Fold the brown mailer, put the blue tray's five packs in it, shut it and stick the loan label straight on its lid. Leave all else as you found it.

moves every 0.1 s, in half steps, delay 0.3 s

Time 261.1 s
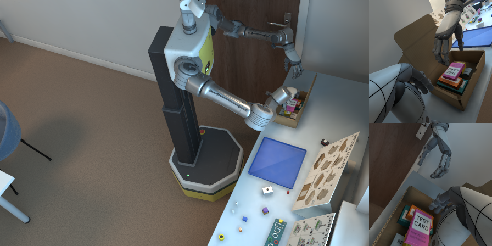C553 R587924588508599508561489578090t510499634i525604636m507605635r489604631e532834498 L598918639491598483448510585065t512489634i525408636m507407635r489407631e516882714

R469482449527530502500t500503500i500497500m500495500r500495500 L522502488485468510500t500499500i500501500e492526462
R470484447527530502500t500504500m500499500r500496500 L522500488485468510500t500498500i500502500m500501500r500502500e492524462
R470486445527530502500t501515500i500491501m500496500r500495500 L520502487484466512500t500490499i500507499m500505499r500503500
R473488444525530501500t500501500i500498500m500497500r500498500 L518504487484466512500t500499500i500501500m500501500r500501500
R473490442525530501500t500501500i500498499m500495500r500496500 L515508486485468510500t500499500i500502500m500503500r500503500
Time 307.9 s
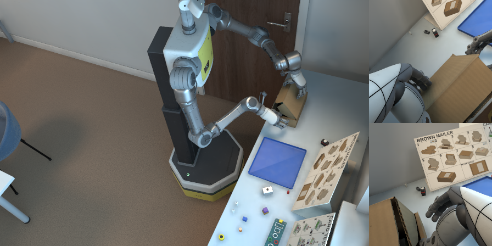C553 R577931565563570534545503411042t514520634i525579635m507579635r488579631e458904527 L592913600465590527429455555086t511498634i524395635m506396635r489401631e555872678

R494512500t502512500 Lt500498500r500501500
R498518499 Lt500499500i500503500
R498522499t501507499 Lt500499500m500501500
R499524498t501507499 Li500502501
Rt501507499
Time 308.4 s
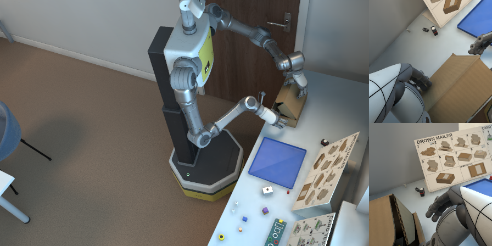C553 R575931565563571533546501411046t513516635i525579635m507579635r488579631e456904527 L593913600464589528429454554086t511498634i524395635m506397635r489402631e556872678

Rt501506500 Lt500498500
Rt501506500
Rt501507500
R499510498e507500496 Lm500499500
R497498503t501508500
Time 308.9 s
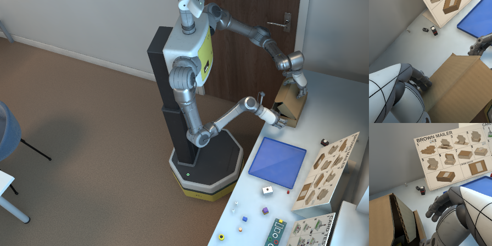C553 R575931565563570535546503411043t514520634i525579635m507579635r488579631e456904527 L592913600464589528429454554087t510500634i524396636m506398635r489402631e556872678

R496492501t501508500
R497490497 Lt500497501
R495496496t500498500
R496508499t499495500
R498514499
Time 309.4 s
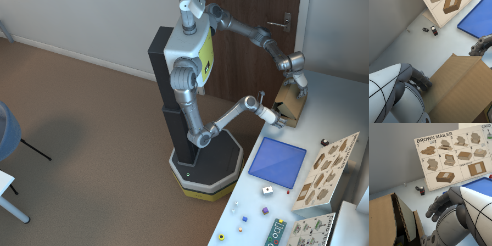C553 R574931565562571533546501411035t515528634i525579635m507579635r488579631e456904527 L593913600464589528429454554089t510502633i524397636m506397635r489402631e556872678

R498514499
R499516498t500498500
R499520498t499497501
R499520498
Rt499496501
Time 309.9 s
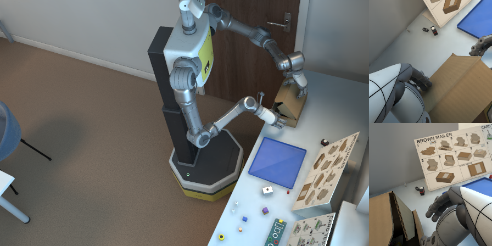C553 R574932565563570533546501411037t514525633i525579635m507579635r488579631e455904527 L592913600464589528429454554089t510501634i524396636m506397635r489402631e556872678

R499520496t499495501 Lt500497500
Rt499494501
Rt499494501
R499520498t499493502 L493508504499498498500
L485516510495494494500
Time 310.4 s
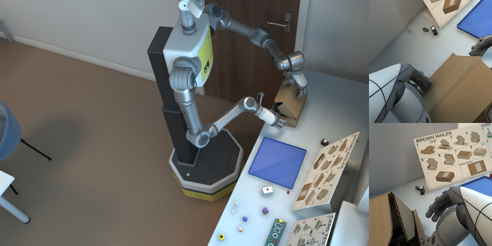C553 R574932565563570534546502411037t515525633i525579635m507579635r488579631e455904527 L592913600464589528429454554089t510501634i524396636m506397635r489402631e556872678

Rt499493502 L480524513491494487500
Rt499492501 L480530513485498481500
L484530512483500478500i500501500
Rt498491501 L487530509483500478500
L492530506485500479500
